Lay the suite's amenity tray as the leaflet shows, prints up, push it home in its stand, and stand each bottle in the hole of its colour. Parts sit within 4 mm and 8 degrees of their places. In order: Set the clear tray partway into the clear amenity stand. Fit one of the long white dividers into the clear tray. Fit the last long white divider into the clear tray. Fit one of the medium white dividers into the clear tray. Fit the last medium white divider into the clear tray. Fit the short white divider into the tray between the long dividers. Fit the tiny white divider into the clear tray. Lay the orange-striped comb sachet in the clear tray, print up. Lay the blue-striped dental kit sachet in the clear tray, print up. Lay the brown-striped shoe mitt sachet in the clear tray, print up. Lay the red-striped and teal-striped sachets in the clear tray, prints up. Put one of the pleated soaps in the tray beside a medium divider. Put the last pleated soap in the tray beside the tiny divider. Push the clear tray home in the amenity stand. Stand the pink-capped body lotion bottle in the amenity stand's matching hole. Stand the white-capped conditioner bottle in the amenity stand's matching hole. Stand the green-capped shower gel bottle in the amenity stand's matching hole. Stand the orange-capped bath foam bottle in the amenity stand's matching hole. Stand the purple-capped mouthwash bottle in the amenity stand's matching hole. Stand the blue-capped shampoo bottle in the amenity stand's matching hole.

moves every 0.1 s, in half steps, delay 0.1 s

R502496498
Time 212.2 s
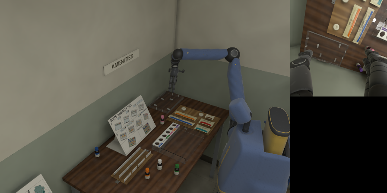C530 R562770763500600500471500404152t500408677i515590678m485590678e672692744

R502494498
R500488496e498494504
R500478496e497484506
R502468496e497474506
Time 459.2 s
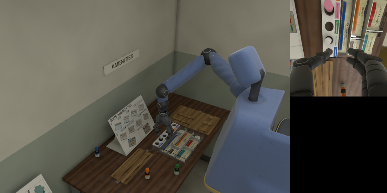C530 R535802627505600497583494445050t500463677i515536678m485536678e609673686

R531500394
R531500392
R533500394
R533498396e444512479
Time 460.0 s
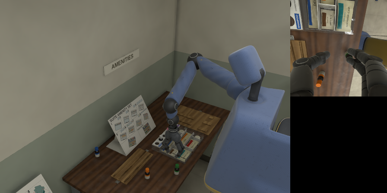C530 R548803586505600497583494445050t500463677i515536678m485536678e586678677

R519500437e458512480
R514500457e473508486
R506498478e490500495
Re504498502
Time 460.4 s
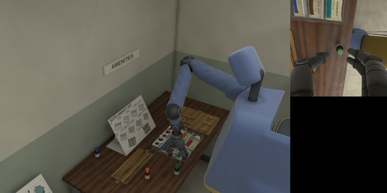C530 R552803572506600497584493446050t500463677i515536678m485536678e574680671

hold
hold
hold
R504516504t500504500i500495500m500495500
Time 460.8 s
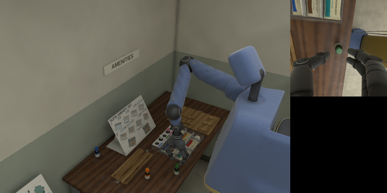C530 R552803572506600496584493446050t500463677i515536678m485536678e574680671

R507532511t500505500
R507540511t500505500i500494500m500495500
R506540505500502502500t500505500i500495500m500495500
R504536498t500505500i500495500m500495500
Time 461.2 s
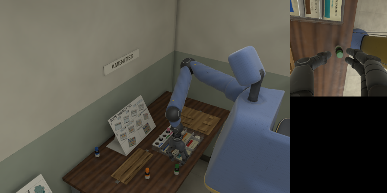C530 R553809574506600496584493446041t500467676i515531678m485531678e576685672

R502528496t500505500i500495500m500495500
R500514496t500505500i500495500m500495500
Rt500505500i500495500m500495500
Rt500505500i500495500m500495500
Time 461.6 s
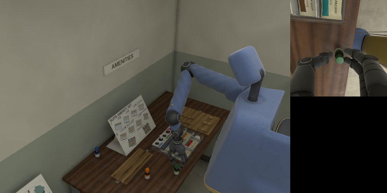C530 R553816575506600496583493445029t500474676i515525678m485525678e577690672

Rt500505500i500495500m500495500
Rt500505500i500495500m500495500
Rt500505500i500494500m500495500
Rt500499500i500494500m500499500
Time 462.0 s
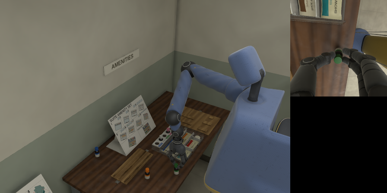C530 R553816575505600496583493445018t500479677i515519678m485520678e577690672

Ri500494500m500500499
Ri500494500
Ri500494500
Rt500501500i500499500m500499500
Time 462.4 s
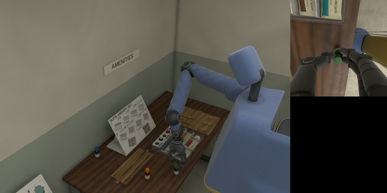C530 R553816575505600496583493445015t500478677i515512678m485520678e577690672

Rt500505498i500498498m500496499
Rt500509497i500496497m500493498
Ri500495498m500492498
hold
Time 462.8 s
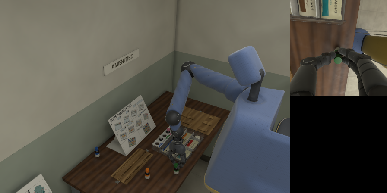C530 R553816575505600496583493445009t500482676i515507676m485520678e577690672

Rm500491497
R500494498t500506498i500498499
R500472498m500490496
R500446500
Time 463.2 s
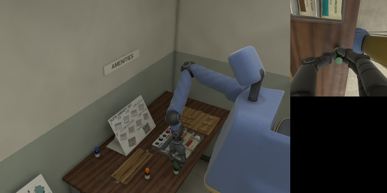C530 R553815575505600496583493445008t500482676i515504676m485520678e577690672

R499424512t500507498e523436514
R501416530m500490497e544424524
R498440564
R500476594
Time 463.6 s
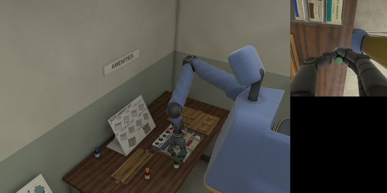C530 R553801578505600496583494445007t500482676i515503675m485520678e581678675

R498494612
R498498612e615490538
R497498610i500499500m500488496e604484529
R497496606
